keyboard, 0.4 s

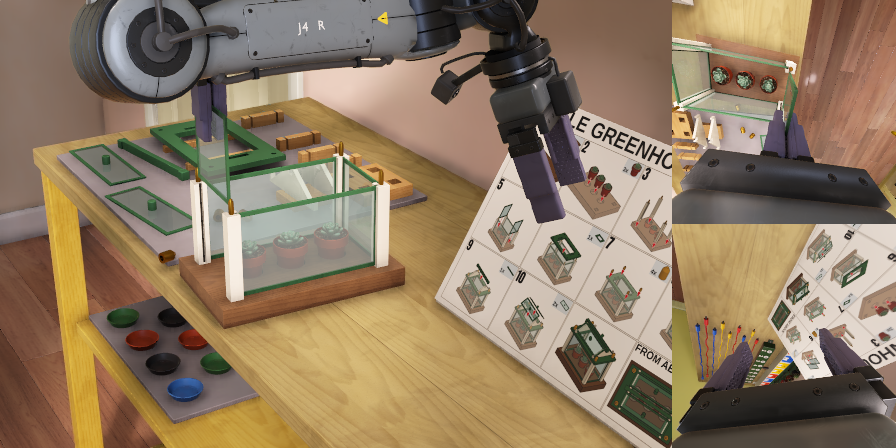R 228 427 1012, 35 92 -15, 39 0 92, 94. L -156 452 1266, 0 100 0, -89 0 -46, 7. Base. Camera 688, 0 42 91, 100 0 0

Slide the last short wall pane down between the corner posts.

L> f10 x7
